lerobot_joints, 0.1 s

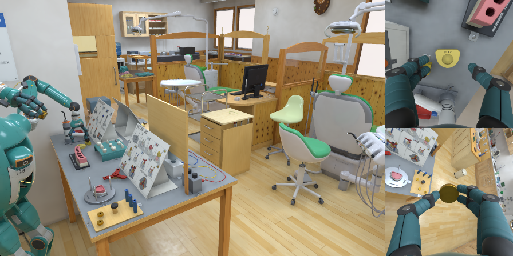R joints 115 79 -37 119 85 -102 95, 436 -215 502, 83 5 -56, 50 -52 69, 31, tips 0 -25 145, 12 23 146, -12 23 146. L joints 64 141 -90 127 -71 52 -136, 169 540 76, 0 -1 -100, -65 -76 1, 75, tips 0 47 145, 12 -46 147, -12 -45 147. Torso joints 467. Base. Camera 1086 -1164 801, -5 94 -35, 100 6 -1
{"right_j1.pos": 114.7, "right_j2.pos": 79.5, "right_j3.pos": -37.0, "right_j4.pos": 119.4, "right_j5.pos": 84.6, "right_j6.pos": -102.1, "right_j7.pos": 94.8, "right_grip.pos": 25, "right_thumb_x.pos": 0.0, "right_thumb_y.pos": -25.4, "right_thumb_z.pos": 145.0, "right_index_x.pos": 11.5, "right_index_y.pos": 22.7, "right_index_z.pos": 146.1, "right_middle_x.pos": -11.5, "right_middle_y.pos": 22.9, "right_middle_z.pos": 146.1, "left_j1.pos": 64.2, "left_j2.pos": 141.2, "left_j3.pos": -90.4, "left_j4.pos": 127.4, "left_j5.pos": -71.1, "left_j6.pos": 52.1, "left_j7.pos": -135.9, "left_grip.pos": 59, "left_thumb_x.pos": 0.0, "left_thumb_y.pos": 46.6, "left_thumb_z.pos": 145.5, "left_index_x.pos": 11.5, "left_index_y.pos": -45.5, "left_index_z.pos": 146.9, "left_middle_x.pos": -11.5, "left_middle_y.pos": -45.3, "left_middle_z.pos": 146.6, "t1.pos": 467.3, "forward.pos": 0.0, "left.pos": 0.0, "turn_left.pos": 0.0}

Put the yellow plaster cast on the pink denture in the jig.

{"right_j1.pos": 114.7, "right_j2.pos": 79.5, "right_j3.pos": -37.0, "right_j4.pos": 119.4, "right_j5.pos": 84.6, "right_j6.pos": -102.1, "right_j7.pos": 94.8, "right_grip.pos": 13, "right_thumb_x.pos": 0.0, "right_thumb_y.pos": -14.5, "right_thumb_z.pos": 141.9, "right_index_x.pos": 11.5, "right_index_y.pos": 14.9, "right_index_z.pos": 143.7, "right_middle_x.pos": -11.5, "right_middle_y.pos": 14.9, "right_middle_z.pos": 144.1, "left_j1.pos": 62.5, "left_j2.pos": 137.6, "left_j3.pos": -93.5, "left_j4.pos": 126.3, "left_j5.pos": -73.6, "left_j6.pos": 47.3, "left_j7.pos": -132.9, "left_grip.pos": 61, "left_thumb_x.pos": 0.0, "left_thumb_y.pos": 47.8, "left_thumb_z.pos": 145.5, "left_index_x.pos": 11.5, "left_index_y.pos": -46.9, "left_index_z.pos": 146.8, "left_middle_x.pos": -11.5, "left_middle_y.pos": -46.6, "left_middle_z.pos": 146.5, "t1.pos": 467.3, "forward.pos": 0.1, "left.pos": -0.1, "turn_left.pos": 0.0}
